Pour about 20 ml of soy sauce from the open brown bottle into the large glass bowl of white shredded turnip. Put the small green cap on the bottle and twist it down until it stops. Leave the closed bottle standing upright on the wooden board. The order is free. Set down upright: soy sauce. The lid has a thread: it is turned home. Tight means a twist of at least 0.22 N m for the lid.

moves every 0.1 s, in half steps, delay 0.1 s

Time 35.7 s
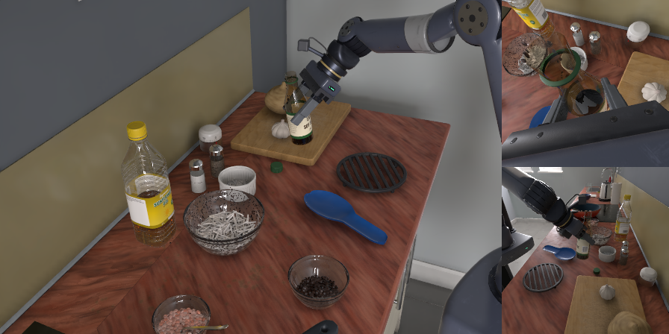C534 R518650527433573487479498598055e597572466

R534500603495524522500
R530514585494520518500
R523530564495514513500
R512550532498508509500
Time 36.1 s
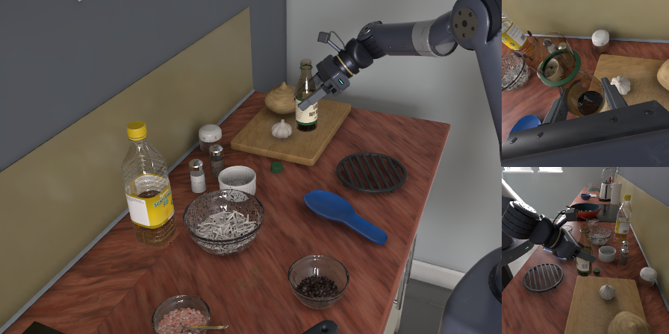C534 R524652547422563496495500600055e601579478

R507562511
R502550498
R501530496
R501512496
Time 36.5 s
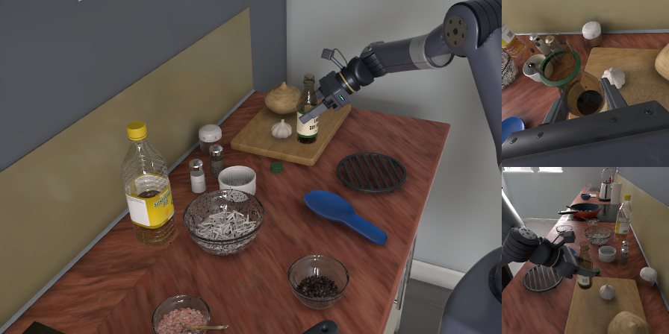C534 R525664550420560498497500600055e600584484

hold
hold
hold
hold
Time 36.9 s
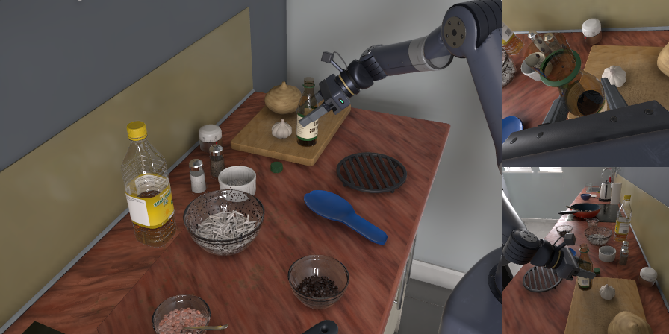C534 R525665550421561497497501600055e600585484

R502498500
R502502500
R502506498
R502506498
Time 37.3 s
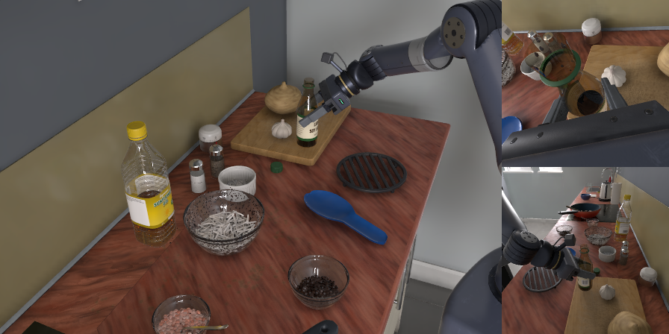C534 R525666550421561497497501600055e600585484

R502506498
R502508500
R502508500
R502496500
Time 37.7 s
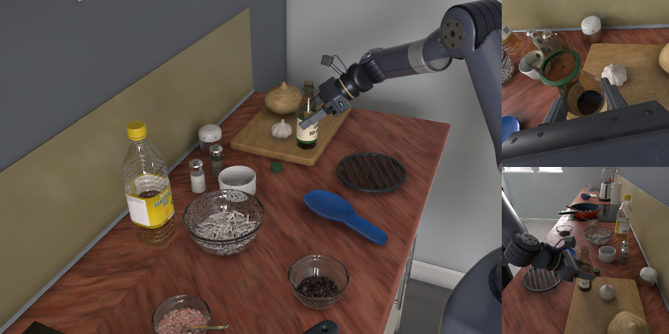C534 R525667550421561497497500600055e600586485

hold
hold
R502496498
hold
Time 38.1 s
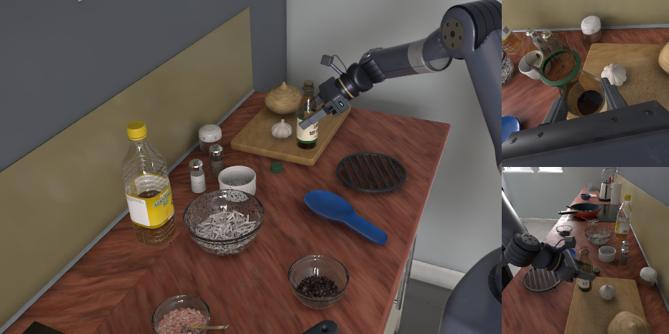C534 R525667550421561497497501600055e600586485

hold
R502496498500500500519
R502498498
hold
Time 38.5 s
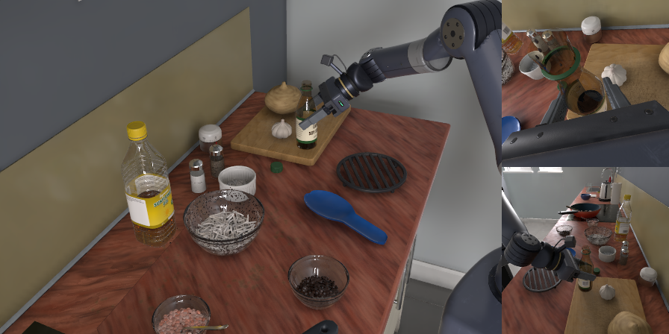C534 R525667550421561497497501600064e600586485

hold
hold
hold
hold
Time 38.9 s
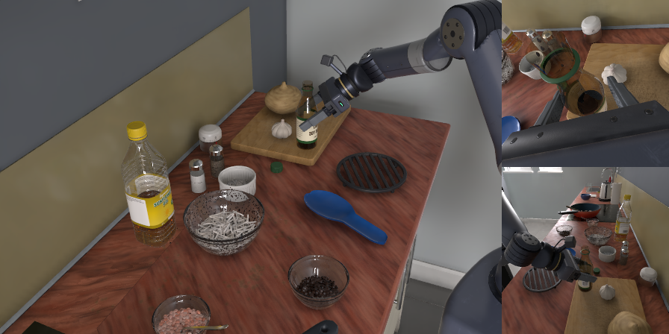C534 R525667550421561497497501600074e600586485

R502492500e500494500
R502478500e500480500
R502462500e500464500
R502450498e502454498
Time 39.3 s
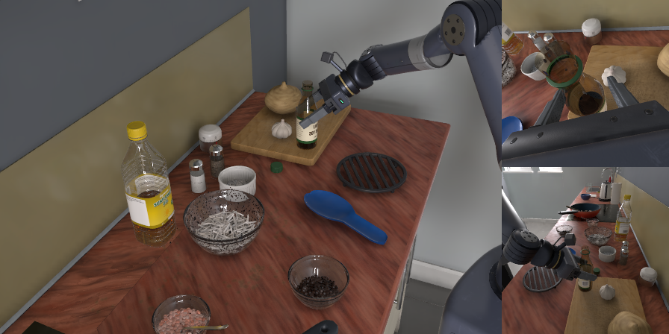C534 R525664550421561497497501600074e600584485

R502446498e502452498
R502450498e502454498
R502460498e500460502
R502476498e499470504
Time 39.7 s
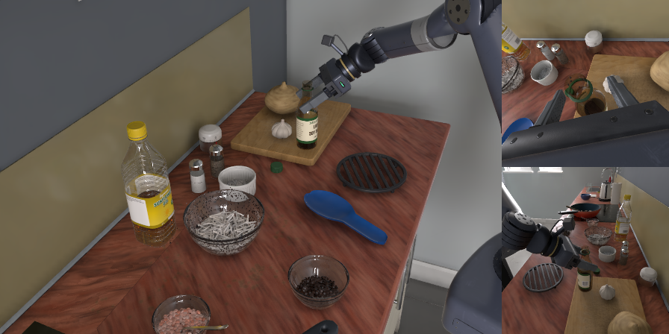C534 R525654550421561497497501600074e600574484

hold
hold
hold
hold
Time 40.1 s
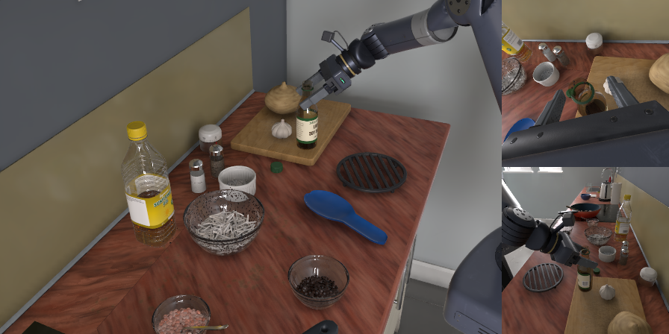C534 R525652550421561497497501600074e600570485

hold
R512494499502500500503
R524488499501498496509
R536480496501492487500
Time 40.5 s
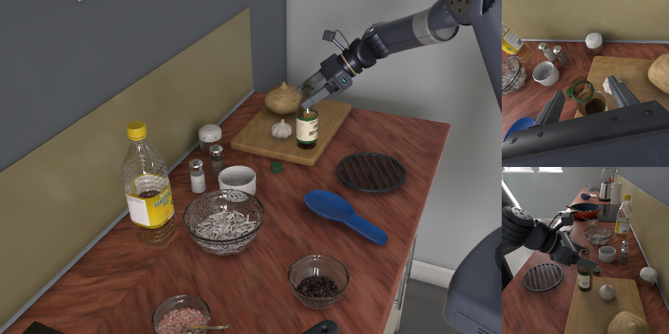C534 R526651550421561498497500600080e600570485

R539478491505480478500
R525482482510456465500
R502490473514440452500
R481502470518444443500
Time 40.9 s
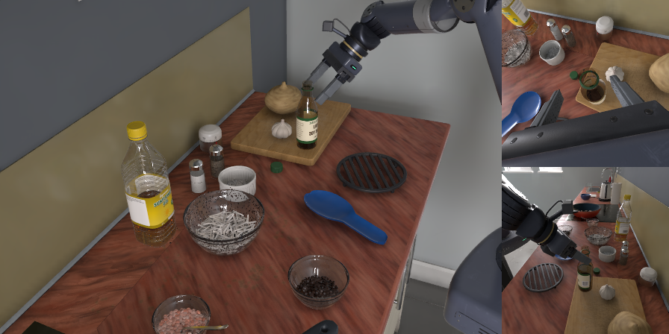C534 R532647548437576485473498596083e601569484

R467512464523458437500
R452528460527478438500
R441542456531488446500
R434556456528480461500
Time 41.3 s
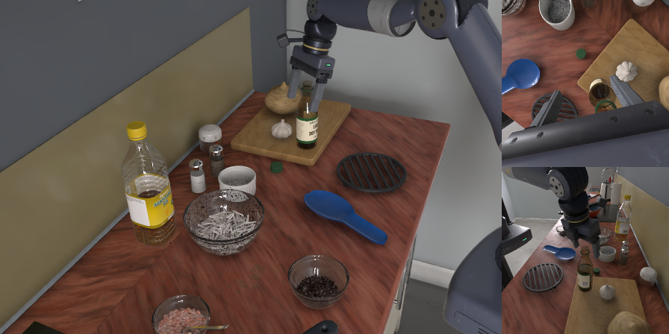C534 R523652540482598488449501586083e586574481

R437566459519466477500
R450578468511456487500
R464586476506448492488
R483590488502450498500
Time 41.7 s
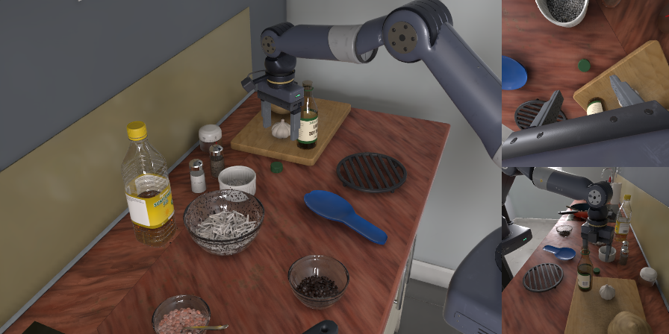C534 R511667532500600499427500569082e571582476

R495586495500458502481
R502564500500474502500
R504534499500490502500
R502514500
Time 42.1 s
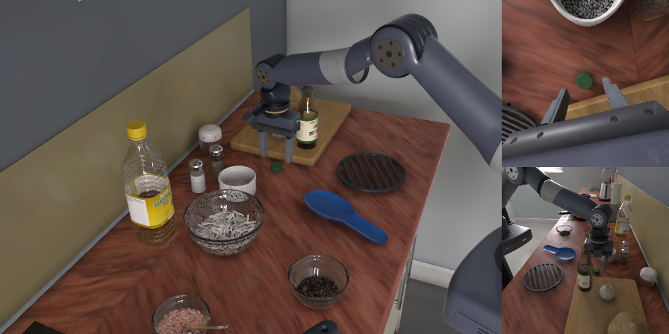C534 R509683531500600500412500548058e566589478

R502504500500500500500
hold
hold
hold
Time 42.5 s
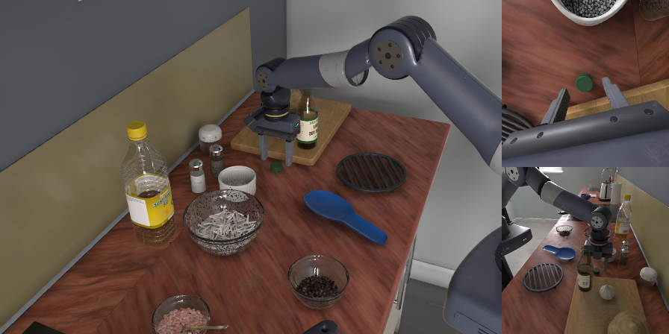C534 R509685531500600500412500547058e566590478

hold
R504496501
hold
hold
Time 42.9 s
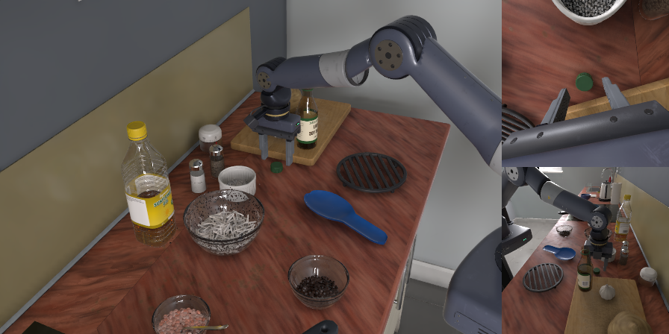C534 R509684531500600500412500547058e566590478

hold
hold
R502500500
R502502498500500500495
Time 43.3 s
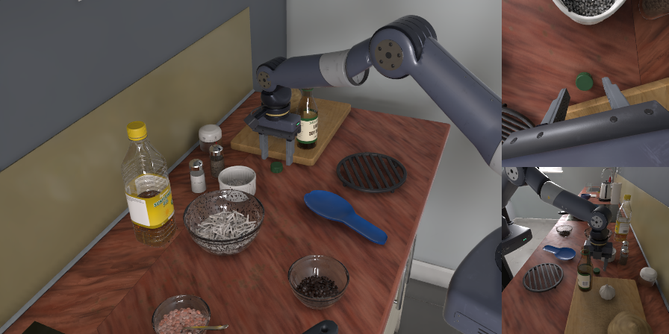C534 R509684531500600500412500547058e566590478

R502506498
R502508498500500500494
R502510498
R501508496
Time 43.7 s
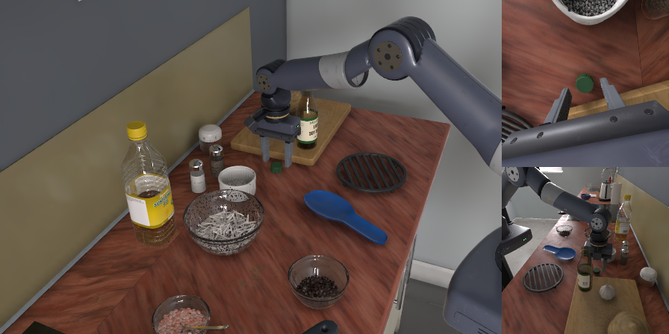C534 R509686531500600500412500547051e566591478

R501508496
R502508498500500500497
R502510500
R502510500
